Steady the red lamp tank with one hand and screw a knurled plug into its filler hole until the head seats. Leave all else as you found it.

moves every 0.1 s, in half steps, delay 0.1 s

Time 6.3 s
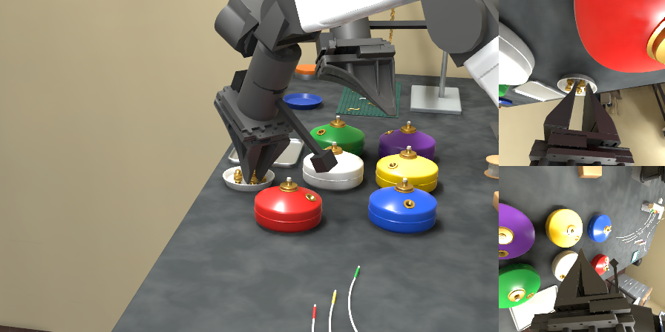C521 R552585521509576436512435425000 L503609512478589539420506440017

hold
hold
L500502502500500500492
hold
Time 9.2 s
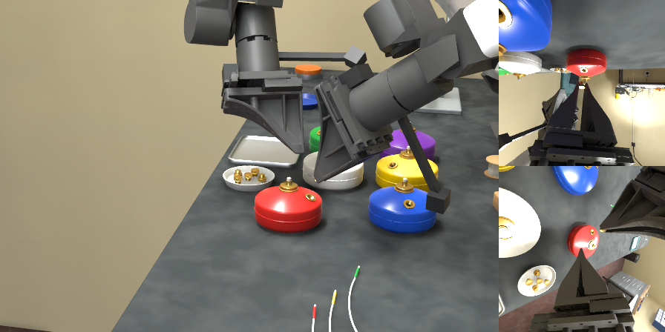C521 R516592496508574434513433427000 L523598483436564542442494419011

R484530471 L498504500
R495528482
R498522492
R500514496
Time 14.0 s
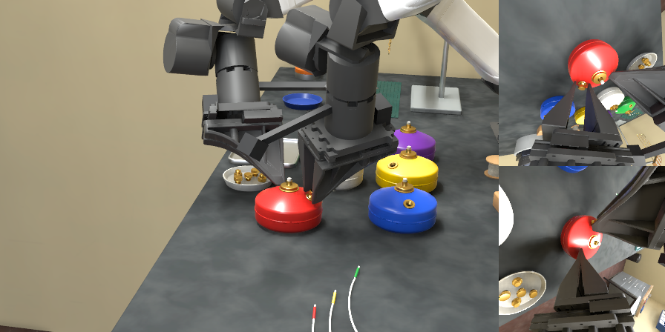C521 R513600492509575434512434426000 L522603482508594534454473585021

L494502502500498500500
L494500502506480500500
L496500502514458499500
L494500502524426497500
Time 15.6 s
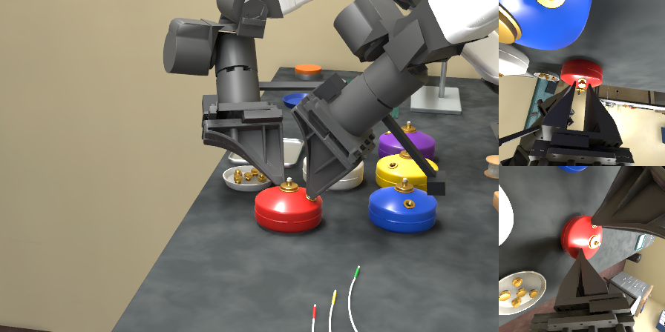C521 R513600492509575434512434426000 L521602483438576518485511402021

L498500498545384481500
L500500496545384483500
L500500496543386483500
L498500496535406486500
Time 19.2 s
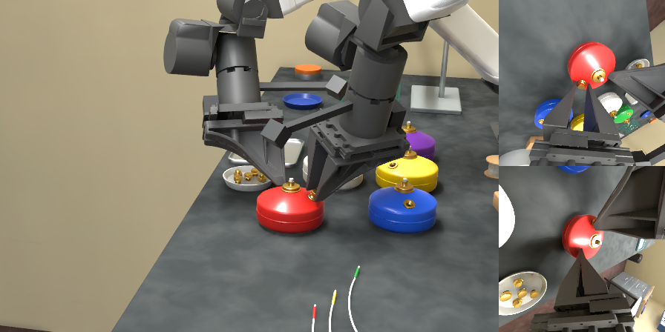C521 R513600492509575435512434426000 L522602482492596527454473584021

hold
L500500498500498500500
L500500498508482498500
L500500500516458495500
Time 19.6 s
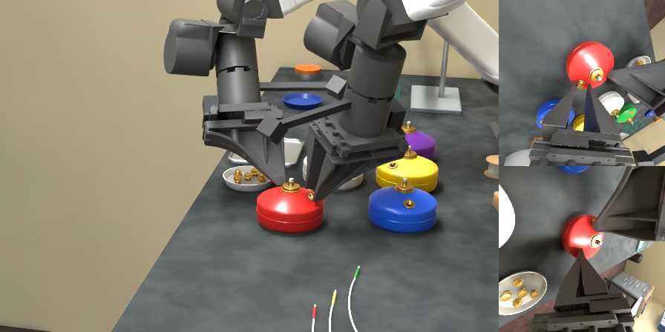C521 R513600492509575435512434426000 L522602482492596528451472582021

L500498502528428492500
L498498502535404490500
L500498502543390485500
L500498504545386485500
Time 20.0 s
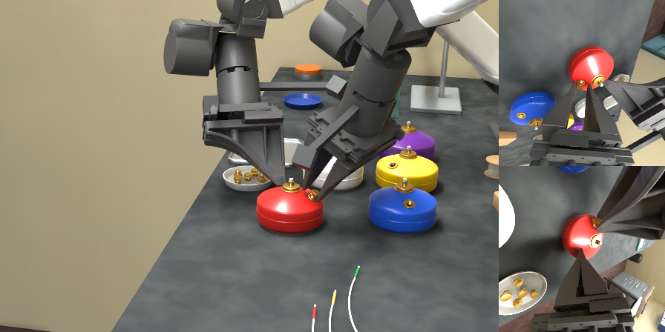C521 R513600492509575435512434426000 L522602482476588541411464526021

L500498504545388485500
L498498502543388485500
L498498502543386485500
L498500502545386485500
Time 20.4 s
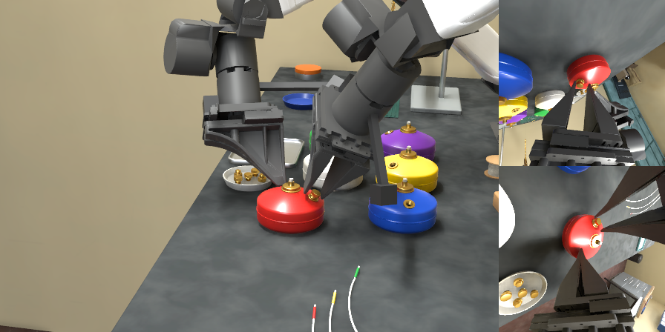C521 R513600492509575435512434426000 L522602483457581540413474458021

L498500502545386485500
L498500500545386485500
L498500500543386485500
L496500500545386485500
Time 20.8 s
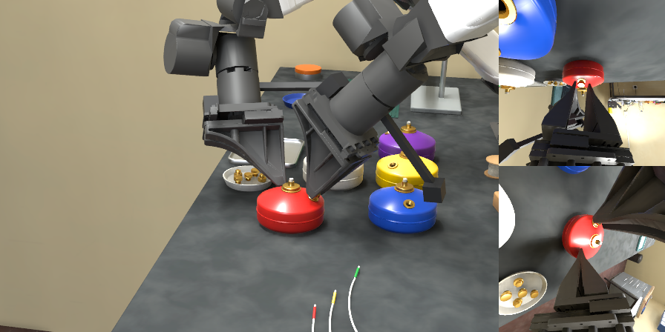C521 R513600492509575435512434426000 L522602483440576523465501406021

L496500498545384485500
L498500498545384485500
L498500498543384483500
L498500496543388485500
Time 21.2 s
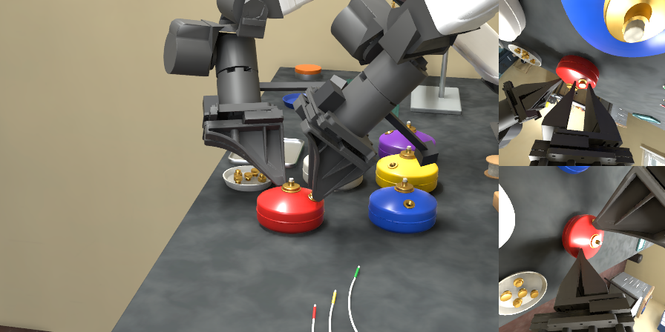C521 R513600492509575435512434426000 L521602483439579499539529412021

L498500496535408488500
L500502496525432491500
L500500500514462495500
L502500500506484498500
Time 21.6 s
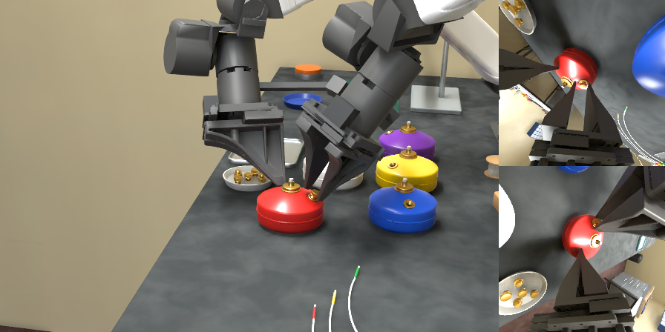C521 R513600492509575435512434426000 L521602482448584487576538448021

L500500500
hold
hold
L504500500500496500500
L506498500500494500489
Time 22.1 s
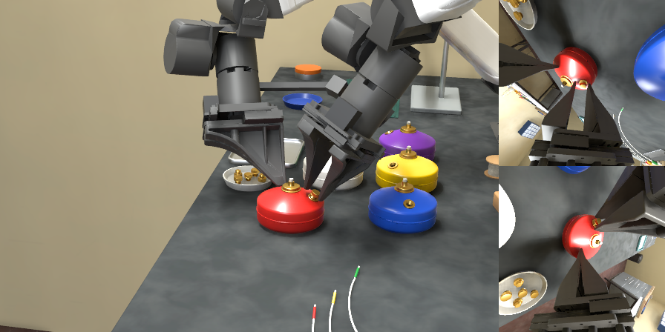C521 R513600492509575435512434426000 L521602482448585486577539449021

L504498498500494500500
hold
L500500500500498500497
hold
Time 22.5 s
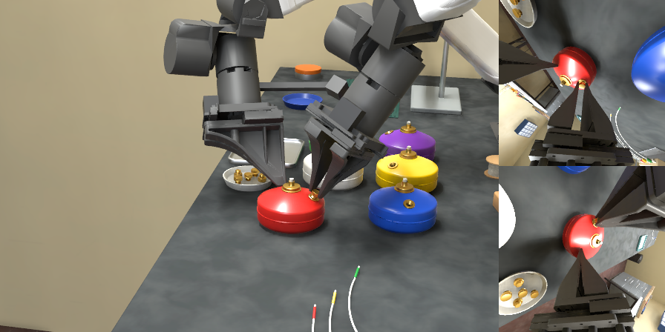C521 R513600492509575435512434425000 L522602482449585485578538451011

hold
L500500500498502500500
L500500500494516502500
L500502500486534505500
L500502502474564507500
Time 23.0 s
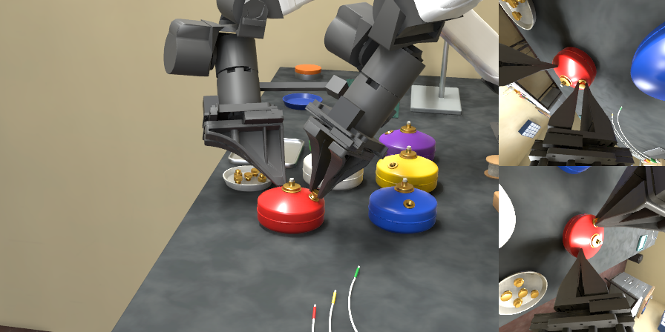C521 R513600492509575435511434425000 L522602482446583487572537442011

L500502500465590510500
L502502500457610513500
L504502500455618513500
L504502500451622513500
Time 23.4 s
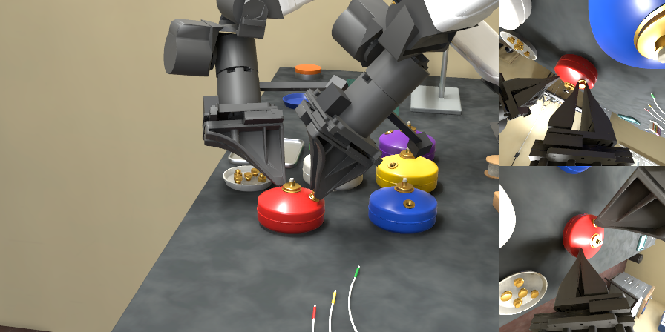C521 R513600492509575435511434425000 L522602483437577508508518402011

L506502500451622513500
L506502498451624515500
L504502496451624515500
L504502496451622513500
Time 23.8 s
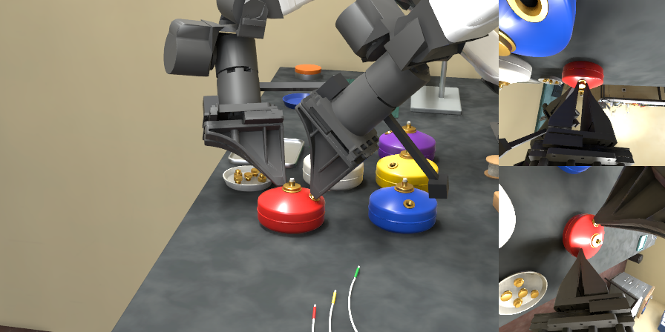C521 R513600492509575435511434425000 L522602483444577530442489419011

L504502496451622513500
L504500494451622515500
L502500494453620515500
L500500494453620515500
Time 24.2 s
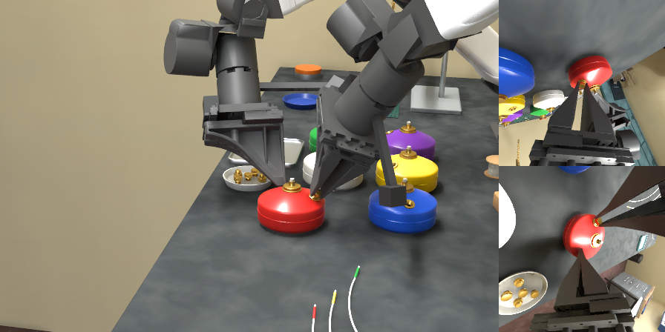C521 R513600492509576435511435425000 L523602482469586541406466502011

L500500496453620515500
L498500498455616515500
L498498498459608514500
L498498500469584512500
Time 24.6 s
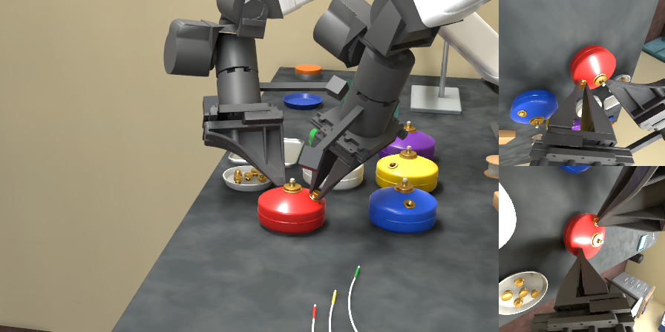C521 R513600492509576435512435425000 L523602482487594532433468567011

L498498500478558507510
L496498500488530505500
hold
hold
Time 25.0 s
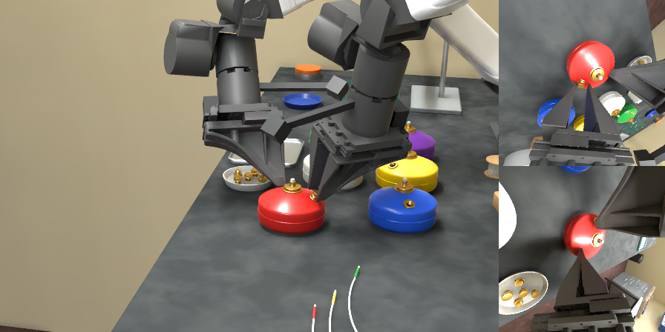C521 R513600492509576435511435425000 L523602482492596525454474585021

L498500500500496500500
L498500500508480498500
L498498498516458495500
L500498500528430492500
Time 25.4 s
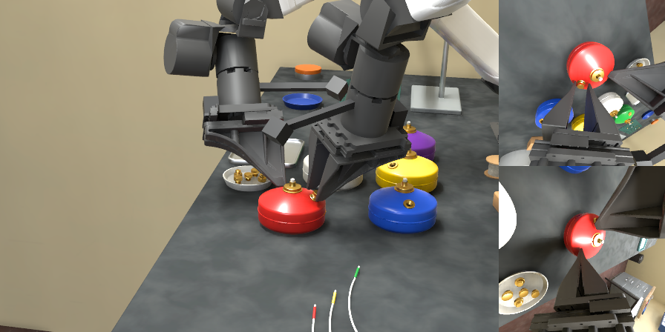C521 R513600492509576435511435425000 L523602482489595530439470573021

L500498500537406490500
L500500502543392487500
L500500504543388487500
L500498504543388487500
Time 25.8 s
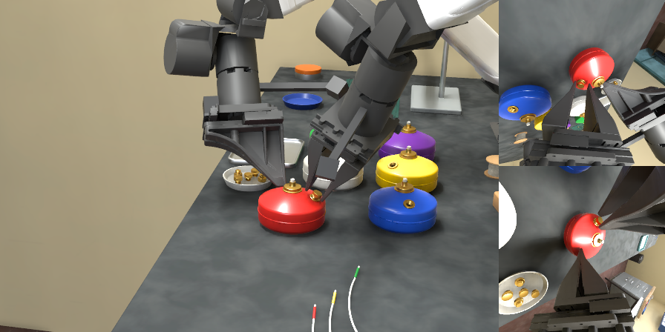C521 R513600492509576435511435425000 L523602482474588540408464518021

L500498502545386487500
L498498502545386487500
L498498500545386485500
L498498502545386487500
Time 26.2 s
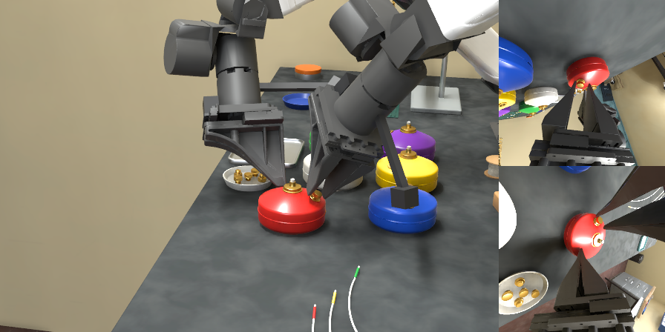C521 R513600492509576435511435425000 L523602482451579536422479441021

L498498502543386487500
L496498502543386487500
L496500500545388487500
L498500498545386487500
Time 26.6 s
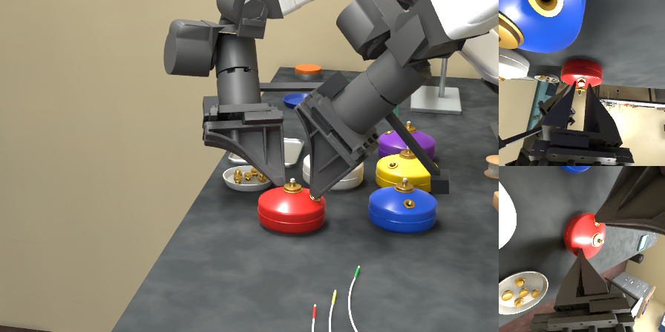C521 R513600492509576435511435425000 L522602483438576516483507402021

L498500498545386485500
L498500498543386485500
L498500496541390488500
L500502496535410490500
